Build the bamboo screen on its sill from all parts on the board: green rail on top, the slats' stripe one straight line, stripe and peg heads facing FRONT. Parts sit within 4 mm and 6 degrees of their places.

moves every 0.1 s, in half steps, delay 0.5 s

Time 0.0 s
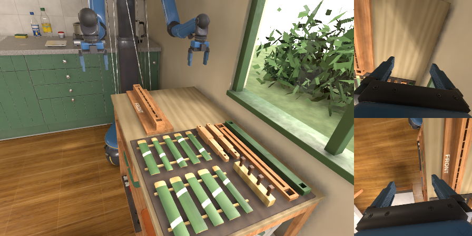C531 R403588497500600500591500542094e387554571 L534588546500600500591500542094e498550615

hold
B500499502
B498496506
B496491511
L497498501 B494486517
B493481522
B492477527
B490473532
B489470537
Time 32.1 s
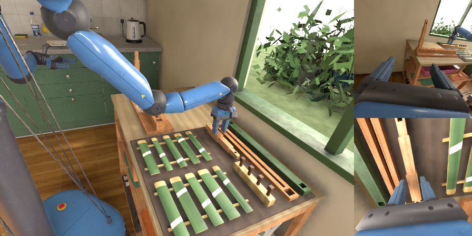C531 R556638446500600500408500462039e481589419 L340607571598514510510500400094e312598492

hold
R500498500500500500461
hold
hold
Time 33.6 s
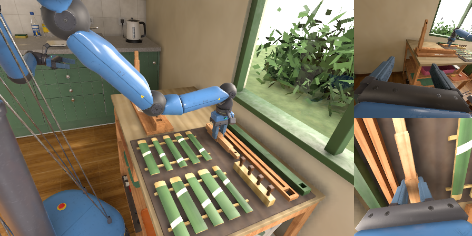C531 R556643446500600500408500462029e481589419 L340607571598514510510500400094e312598492

R478462505491486481500
R471466506489482475500
R465470508487480474500
R464472508486482472500
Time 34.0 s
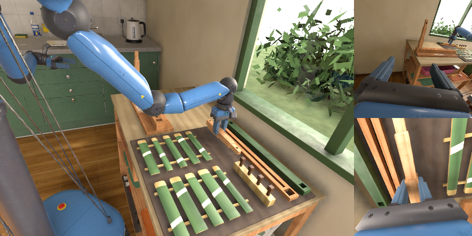C531 R556636446502600500408502461029e481589419 L340607571598514510510500400094e312598492

R461474509486482472500
R460476510488480473500
R458478510488480473500
R458478510486480472500
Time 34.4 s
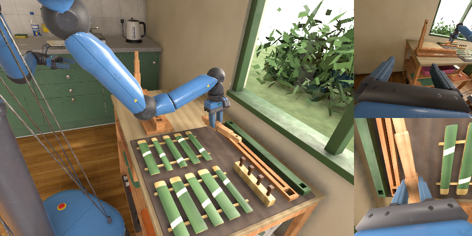C531 R550628448518598493415513450029e472595420 L340607571598514510510500400094e312598492

R456478511486480472500
R453478512488480473500
R451480511487480474500
R451480511487480474500
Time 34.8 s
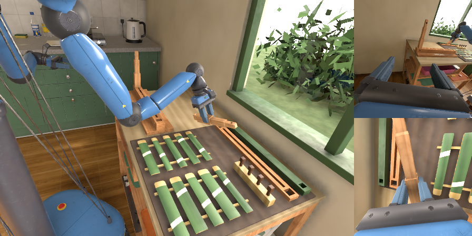C531 R542622450541591489427525436029e458602418 L340607571598514510510500400094e312598492

R452480509488478473500
R452480509486478472500
R451480511486480472500
R451480511487480474500
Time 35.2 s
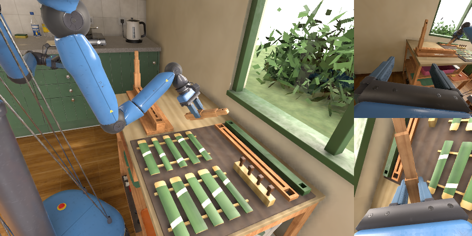C531 R531617452561578488445531423029e444608414 L340607571598514510510500400094e312598492

R452482509487478474500
R452482509488478473500
R454484510488478473500
R454486510488476473500
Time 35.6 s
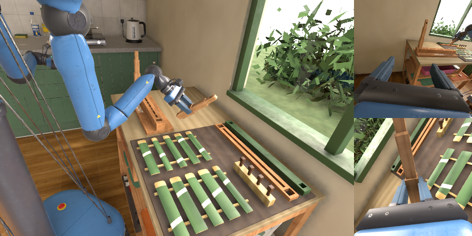C531 R520613455578563492465532412029e431610405 L340607571598514510510500400094e312598492

R454488510490476474500
R456488511489478475500
R456490509487478474500
R458492510488478473500
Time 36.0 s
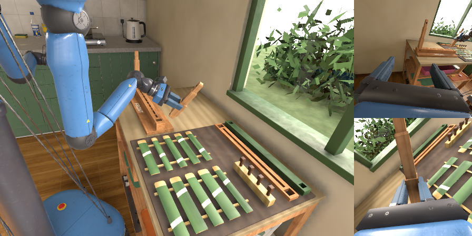C531 R509609457589545501487529405029e422610392 L340607571598514510510500400094e312598492

R458496510490476474500
R458500510490476474500
R464502508489478475500
R468502507490482478500
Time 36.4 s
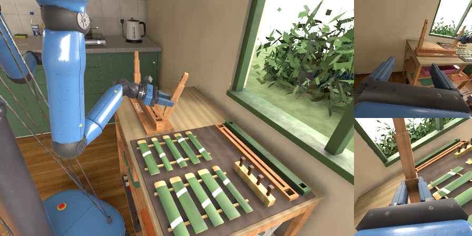C531 R499606459595527514509520402029e418608378 L340607571599514510510500400094e312598492

R476502504494488484500
R486502502496492489500
hold
hold
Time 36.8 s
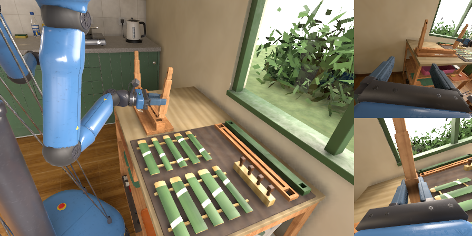C531 R490605461595509530529508405029e419604366 L340607571599514510510500400094e312598492

hold
R498504499
R498510499
R500516500500498500500
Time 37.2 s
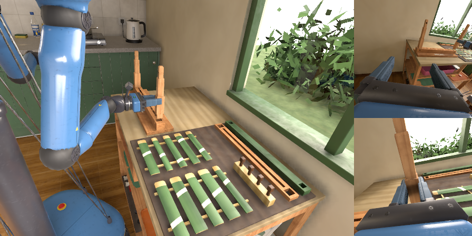C531 R485606462593500538538500407029e421602361 L340607571598514510510500400094e312598492

R500520500
R498522499
R500520500
R500522500
R500524500
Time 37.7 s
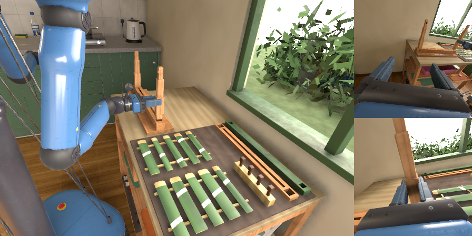C531 R485607462593500538538500407029e421602361 L340607571598514510510500400094e312598492

R500520500
R500512500
R500506500
hold
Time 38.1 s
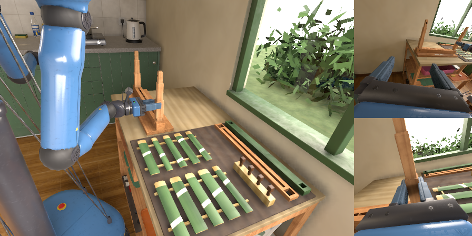C531 R485612462592500539539500408029e421602361 L340607571598514510510500400094e312598492

hold
R500502500500500500513
hold
hold
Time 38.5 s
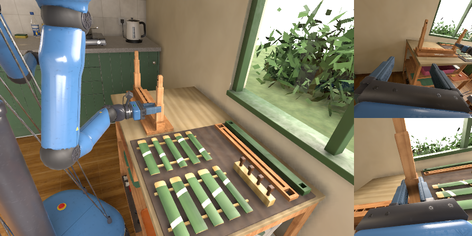C531 R485616462592500539539500408029e421603361 L340607571598514510510500400094e312598492

hold
hold
hold
hold
hold
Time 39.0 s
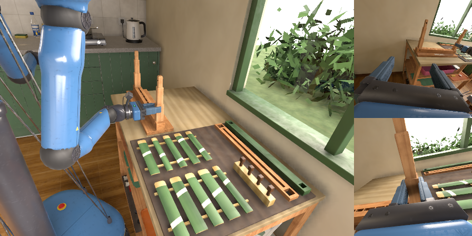C531 R485617462592500539539500408037e421603361 L340607571599514510510500400094e312598492

R493498497
R485498493
R475500487502502501500
R468500479505504502500
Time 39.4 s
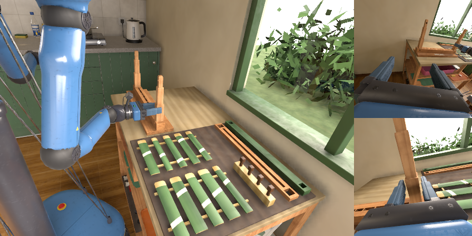C531 R485617462592500539539500408042e421603361 L340607571598514510510500400094e312598492

R470496473511508505500
R477494468517514506500
R488494464523518506500
R495494463527520508500
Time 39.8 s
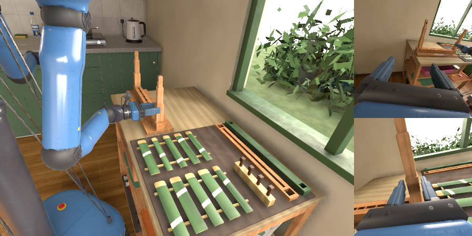C531 R483617461592500538538500408042e422602361 L340607571598514510510500400094e312598492

R501494463526520510500
R505494465528520511500
R508494468528522511500
R510494469526522510500
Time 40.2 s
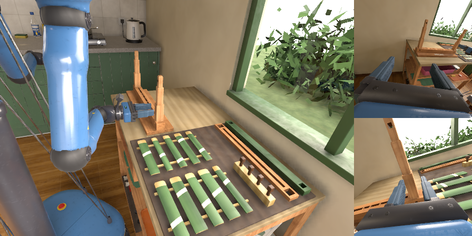C531 R477616455595500531531511406042e430601358 L340607571598514510510500400094e312598492

R513494471526522510500
R516494474526522510500
R518498475525522512500
R520498476525522512500
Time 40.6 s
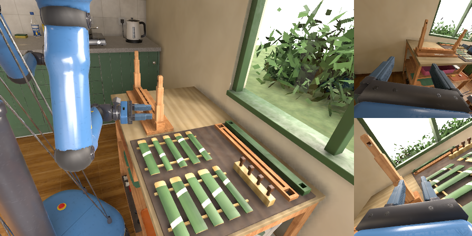C531 R477615447599502516515533407042e432601359 L340607571598514510510500400094e312598492

R522498477525522512500
R523500478525522512500
R525500479528522511500
R527502479526522510500
